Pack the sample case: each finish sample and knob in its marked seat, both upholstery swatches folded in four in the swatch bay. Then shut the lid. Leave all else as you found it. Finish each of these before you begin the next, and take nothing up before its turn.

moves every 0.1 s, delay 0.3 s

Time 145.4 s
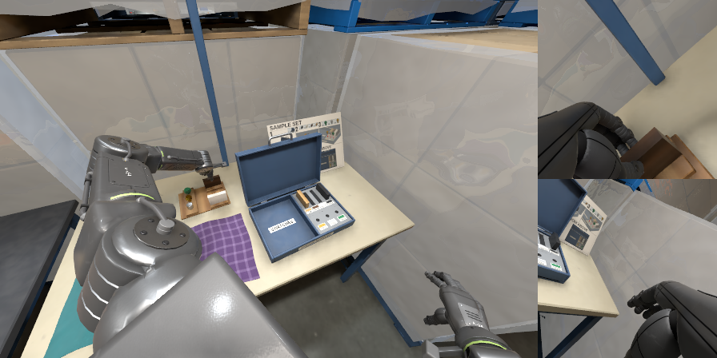C544 R593624275518592535537461584080t513490603i518589604m503590605r489590602l476588586e576619169 L430652406500600500540500409011t513472604i520448605m505448605r492467549l482467544e416564328 E543544

L527466453500512500500r499499499l500499499
L533473447499515500500
L537479444499517500500
L539483444499519500500e485483479
L540486443499520500500
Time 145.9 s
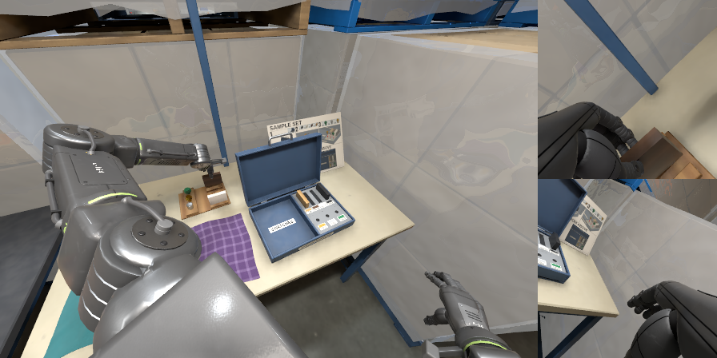C544 R593624275518592535537461584080t513490603i518589604m503590605r489590602l476588586e576619170 L437637395500600501530501405011t513472604i520448605m505448605r492465547l482465543e408554321 E543544

L541487444499521499500
L542488444499522499500
L545490448499523499500
L551491456499524500500
L557494468499524500500
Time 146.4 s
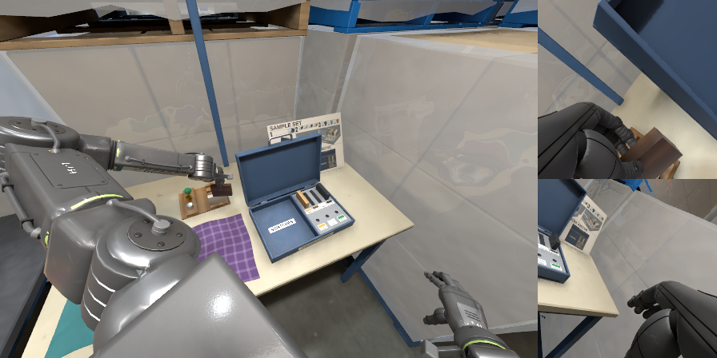C544 R593625275518592535537461584080t513490603i518589604m503590605r489590602l476588586e576619170 L453631372499600501502501400011t513472604i520448605m505448605r491465547l482465543e402547312 E543544

L562496482500524499500
L564499495500524499500
L565501506500524499500
L564502513500524500500
L564503518500524500500
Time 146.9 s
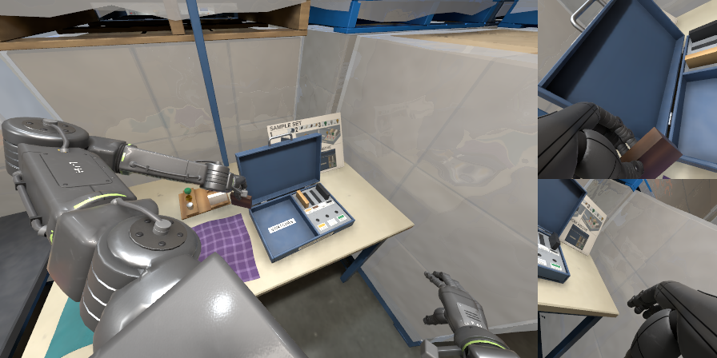C544 R593625276518592535537461584080t513490603i518589604m503590605r489590602l476588586e576619170 L476628357500600500468500405011t513472604i520448605m505448605r491465547l482465543e403548315 E543544

L564503520500523499500
L564503522500523499500
L564504523500522499500
L564504524501521499500
L564505524501520499500e556522523
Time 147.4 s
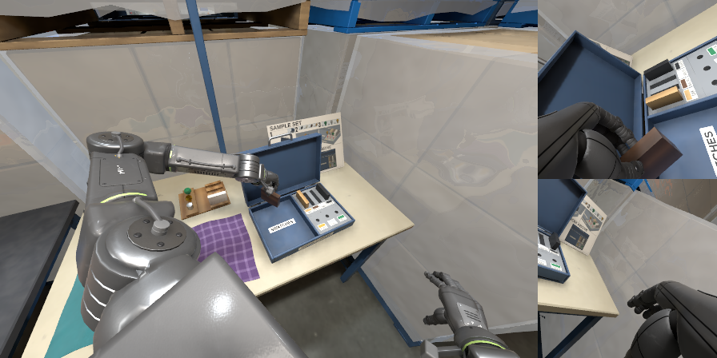C544 R593625275518592535537461584080t513490603i518589604m503590605r489590602l476588586e576619170 L504630364499600500437499422011t513472604i520448605m505448605r491465547l482465543e417562329 E543544

L563505525501519499500
L559510524501517499500
L552518523501514499500
L539526518501511500500
L524531513501509500500
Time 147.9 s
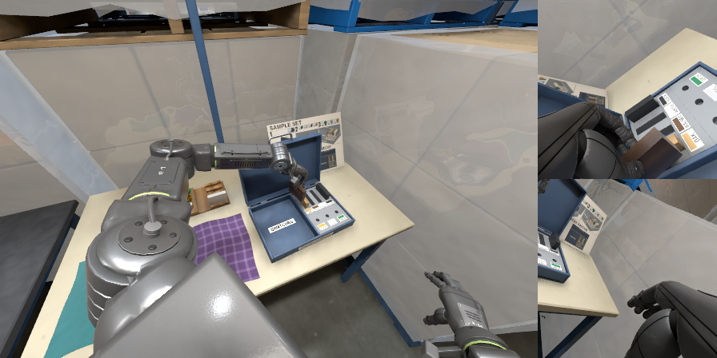C544 R593625275518592535537461584080t513490603i518589604m503590605r489590602l476588586e575619169 L531632374500600499416499445011t513472604i520448605m505448605r491465547l482465543e439573339 E543544

L512527507
L503517504501503499500
hold
L499501500
hold
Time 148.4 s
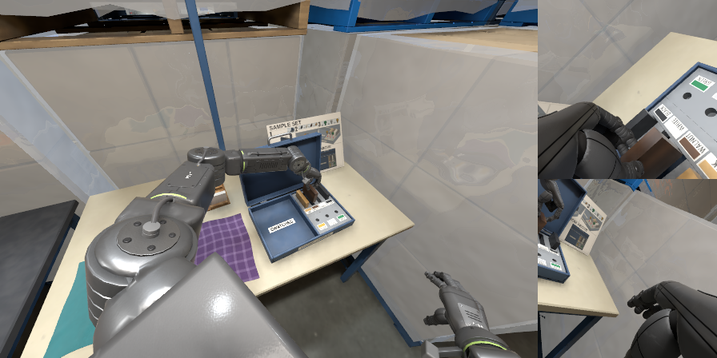C544 R592624275518592535537461584080t513490603i518589604m503590605r489590602l476588586e575619169 L545643380499600499409499458011t513472604i520448605m505448605r491465547l482465543e457580341 E543544

L500499499501499500500t500483494i499510497r500499500
hold
hold
hold
hold
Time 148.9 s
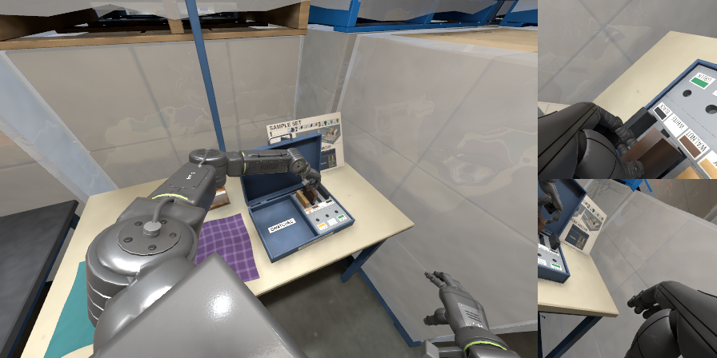C544 R592624275518592535537461584080t513490603i518589604m503590605r489590602l476588586e575619169 L545644381500600500409500459011t512472604i520449605m505448605r491464547l482465543e458581341 E543544

L500501499500499499500
L500503499499498498500t503482494i498508497
L500505499499498498500
L500506499499498498500
L500507499
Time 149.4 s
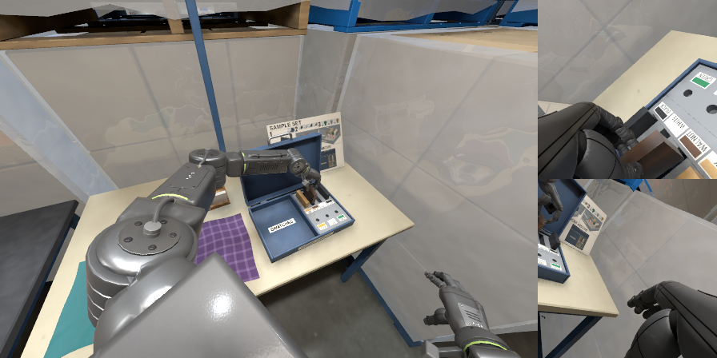C544 R592624275518592535537461584080t513490603i518589604m503590605r489590602l476588586e575619169 L545645381501600500409501458011t511472604i520449605m505448605r491464547l482465543e458581341 E543544

L500507499
L500506499
L500506499
L500506499
L500506498
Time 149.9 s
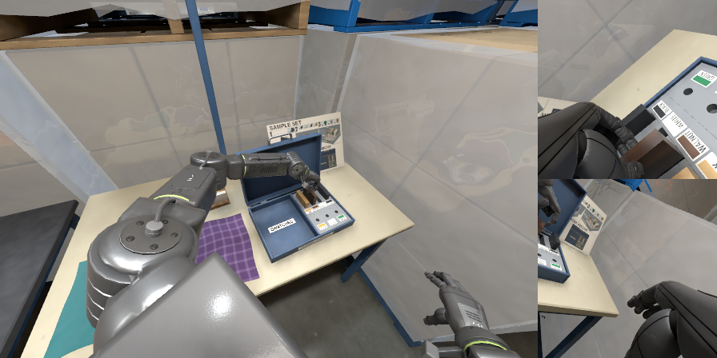C544 R592624275518592535537461584080t513490603i518589604m503590605r489590602l476588586e575619169 L545648381503600499410502456011t512472604i519449605m505448605r491464547l482465543e459583340 E543544

L499506498
L499506499
L499506499
L500506499
L500506499
